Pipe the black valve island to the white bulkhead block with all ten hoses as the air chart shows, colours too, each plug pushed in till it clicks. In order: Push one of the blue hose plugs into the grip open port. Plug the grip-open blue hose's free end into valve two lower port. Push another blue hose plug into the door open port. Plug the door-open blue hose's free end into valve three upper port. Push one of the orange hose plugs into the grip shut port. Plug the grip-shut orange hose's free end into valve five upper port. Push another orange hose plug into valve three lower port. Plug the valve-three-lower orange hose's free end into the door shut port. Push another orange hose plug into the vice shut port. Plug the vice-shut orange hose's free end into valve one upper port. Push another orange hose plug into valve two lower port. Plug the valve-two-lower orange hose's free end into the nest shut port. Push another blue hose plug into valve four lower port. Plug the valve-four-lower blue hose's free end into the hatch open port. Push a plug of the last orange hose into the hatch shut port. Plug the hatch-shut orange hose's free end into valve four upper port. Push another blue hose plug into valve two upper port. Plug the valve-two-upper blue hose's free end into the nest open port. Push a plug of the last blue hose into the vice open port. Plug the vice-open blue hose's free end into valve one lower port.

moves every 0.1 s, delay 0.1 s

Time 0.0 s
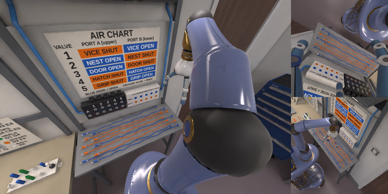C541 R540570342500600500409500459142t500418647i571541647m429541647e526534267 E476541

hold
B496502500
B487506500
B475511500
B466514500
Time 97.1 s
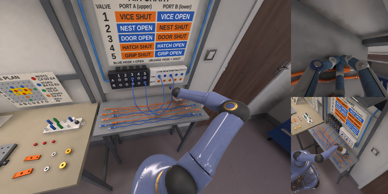C541 R574651419533572561593465490000t500493648i507504648m494505649e585575312 E490541

R500491500t500505498i494497497m506496497
R499486498t500513493i484491490m516490489
R498485497t500522486i473484479m528483478
R499490498t500530479i464479467m536478466
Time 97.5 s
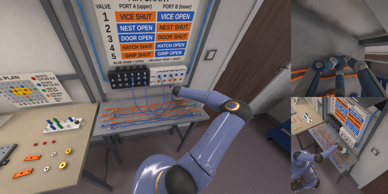C541 R574646418533572561593465490000t500495648i506503648m495504649e585573311 E490541

R499496499t500502499i497498498m501498498
Rt500500499i499499498m500499498
hold
Rt500504497i495497496m505497496
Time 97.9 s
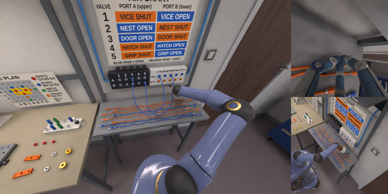C541 R574645418533572561593465490000t500493648i507504648m493505648e585572310 E490541

Ri501500499m506496497
Rt500505498i500500499m506496497
hold
hold
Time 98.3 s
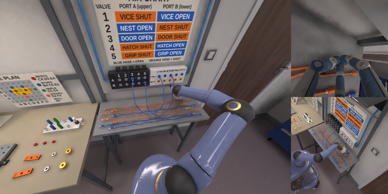C541 R574645418533572561593465490000t500494647i509505648m495505648e585572310 E490541

Rt500505498m505495497
hold
hold
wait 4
R501504501
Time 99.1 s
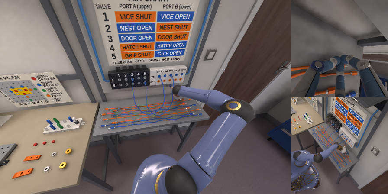C541 R574645418533572561593465490000t500494647i509505648m495505648e585572310 E490541

R501508502
R501509502
R501507502
R501506501
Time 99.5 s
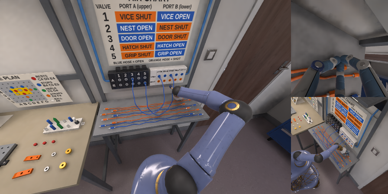C541 R574649419533572561593465490000t500494647i509505648m495505648e585574312 E490541

R501504501
R500502500
hold
R500500500
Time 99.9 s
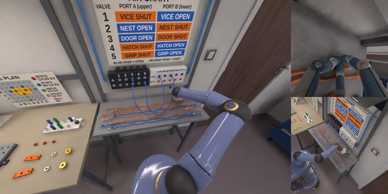C541 R574650419533572561593465490000t500494647i509505648m495505648e585575312 E490541

hold
hold
Rt500496499i499499499m497499499
Rt500491499i504502499m493502499
Rt500488499i507504499m490504499
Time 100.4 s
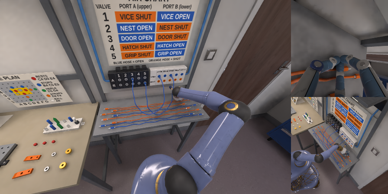C541 R574650419533572561593465490003t500491646i509505647m492505647e585575312 E490541

Rt500491500i507504500
hold
Rm497502500
Rm497501500
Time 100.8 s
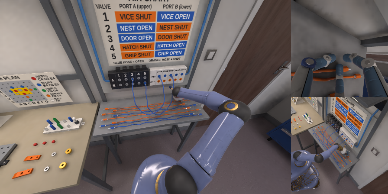C541 R574650419533572561593465490019t500482646i516509647m485509646e585575312 E490541

hold
Rm497501501
hold
Rm497501501
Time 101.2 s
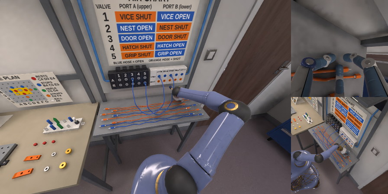C541 R574650419533572561593465490020t500482646i516509647m485509646e585575312 E490541

Rm497501501
R500498500
R500494499
R499491496
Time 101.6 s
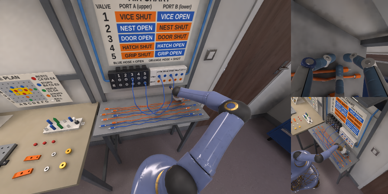C541 R574649419533572561593465490022t500482646i516509647m483510647e585574311 E490541

R495491491m501500500
R492493487e496488491
R491495485
R492498486
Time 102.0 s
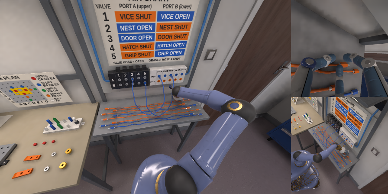C541 R572645414533572561593465490021t500482646i516509647m483510647e584570308 E490541

R494499489
R496499492
hold
hold
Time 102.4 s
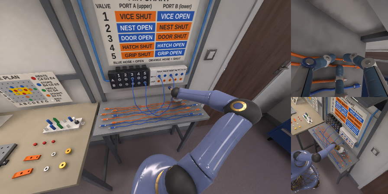C541 R570645411533572561593465490021t500482646i516509647m483510647e584568306 E490541

hold
hold
hold
R497495495
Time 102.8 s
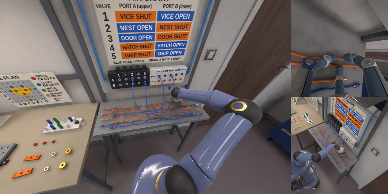C541 R570645411533572561593465490021t500482646i516509647m483510647e584568306 E490541

R494490490
R492485486
R492483485
R493485487
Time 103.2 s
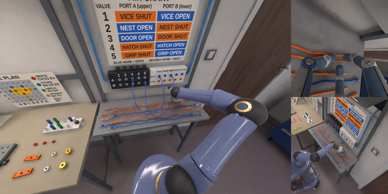C541 R567639406533572561593465490021t500482646i516509647m484510647e582563301 E490541

R494489490
R497494495
hold
hold
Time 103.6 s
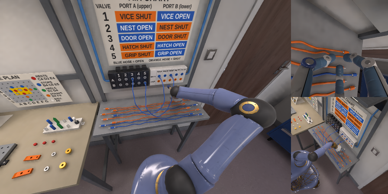C541 R566636403533572561593465490021t500482646i516509647m484510647e581560299 E490541

hold
hold
hold
hold
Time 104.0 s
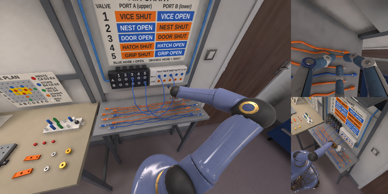C541 R566636403533572561593465490021t500482646i516509647m484510647e581561299 E490541

hold
hold
hold
R507507503t500497500i503502500m498501500
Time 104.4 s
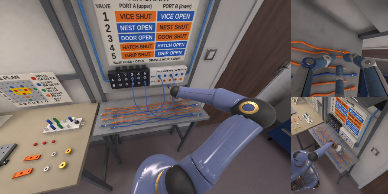C541 R566636403533572561593465490021t500482646i516509647m484510647e581561299 E490541

R513514506t500496500m497501500
R513517508i503502500
R509515507
R505509505
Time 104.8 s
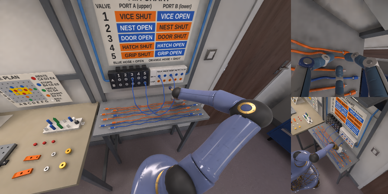C541 R570643406533572561593465490028t500478647i519511647m481511647e584565302 E490541

hold
R500500500
hold
hold
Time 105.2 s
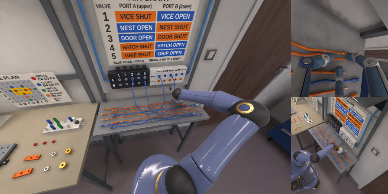C541 R571644406533572561593465490028t500478646i519511647m481511647e585566302 E490541

R505501503500501500500i499499500m501500500
R509502507500502500500t500505498i493496497m507497497
R512502510500502500500t500502500i498499500m502499500
R513501511500503500500t500504499i494497498m506497498
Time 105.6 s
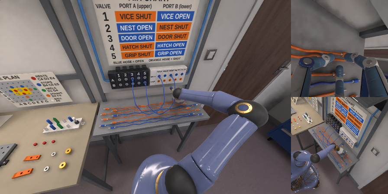C541 R574644409534572560593465488021t500481646i515509646m484509645e585567303 E490541

R514501511500503500500t500499501i502501501m498501501
R513502511500502500500
R512504510500502500500
R509507509500502500500
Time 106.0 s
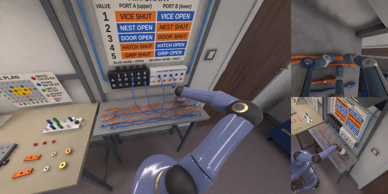C541 R579646413536572559593465485023t500480646i517510646m483510646e586571307 E490541

R504507510
R500506511
R497504514
R496501515
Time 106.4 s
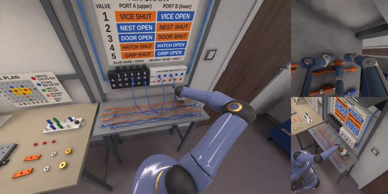C541 R580648418537573558592465484024t500480646i517510646m483510646e586574311 E490541

R495500514
R497499510
R498499506
hold
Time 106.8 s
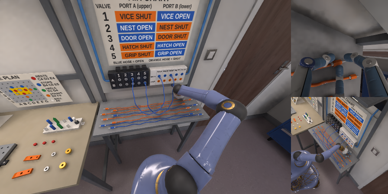C541 R579648423537573558592465484024t500480646i517510646m483510646e584576314 E490541

hold
hold
hold
hold
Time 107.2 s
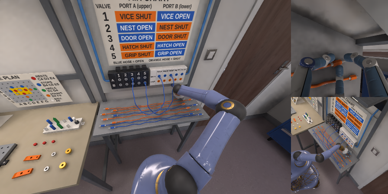C541 R579648423537572558592465484024t500480646i517510646m483510646e584576315 E490541

hold
hold
hold
R495499496501499500500t500501500m501500500
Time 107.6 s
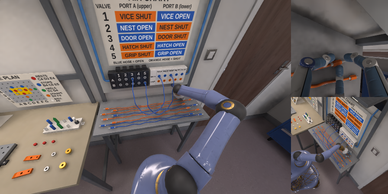C541 R579648423537572558592465484024t500480646i517510646m483510646e584576314 E490541

R490500493501497500500t500503499i496498499m503498499e499492495
R490503492500497500500t500501500i499500500m500499500
R492507494499497500500
R496509497i502501501
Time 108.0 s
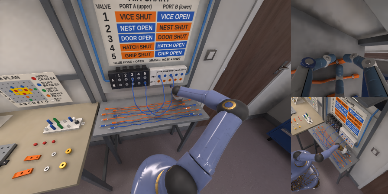C541 R575650420535572560593465488021t500481646i515509646m484509646e584575313 E490541

R499507499
R500505500i501500500
hold
Rt500498501
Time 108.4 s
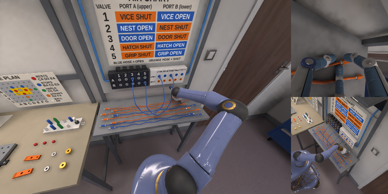C541 R574651420534572560593465488021t500483646i517510647m484509646e584575314 E490541

Rm500500501
Rt500497502
Rt500501501i497498500m502499500
Rt500503501i496498500m504497500
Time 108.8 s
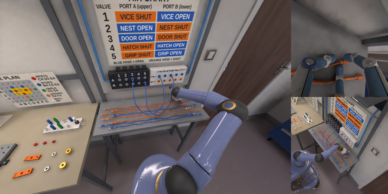C541 R574651420534572560593465488020t500483646i516509646m484509647e584575313 E490541

R501502500t500504501i496498500
Rt500503501i496498500m504498500
Rt500504500i496498500m504497500
Rt500505500i496497500m504497500
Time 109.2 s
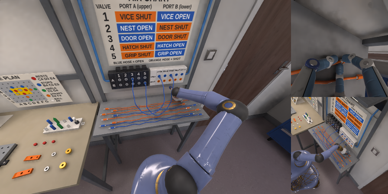C541 R574652420534572560593465488010t500489646i511507647m488508647e584576313 E490541

Rt500505500i496497500m505496500
Rt500505500i496497500m505496499
Rt500506500i495498500m506494499
Rt500501499i495498500m507494498
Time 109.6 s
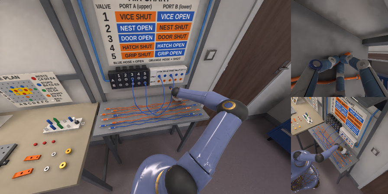C541 R575652420534572560593465488003t500492648i507504647m491508649e584576313 E490541

Ri495497500m503496498
Ri494496499
Rt500510496i491495494m512492493
R500502500500500500500
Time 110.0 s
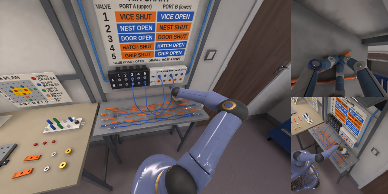C541 R575651420535572560593465488002t500490648i505503648m491506649e584575313 E490541

R500501500
R500497500
R500491500
R499485498
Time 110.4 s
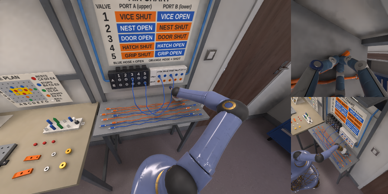C541 R575650420535572560593465488000t500492648i503502646m492507649e584575313 E490541

R498484497t500509495i493495495m512491492
R498490498t500510495i492495495m513490492
Rt500511494i491494494m514490491
Rt500512494i490494493m515489490
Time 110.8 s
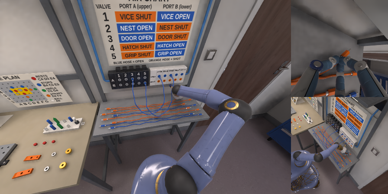C541 R574646419535572560593465488000t500492648i503502646m492507648e584572311 E490541

Rt500513493i489493492m516488489
Rt500514493i488492492m517488489
Ri504502501
hold
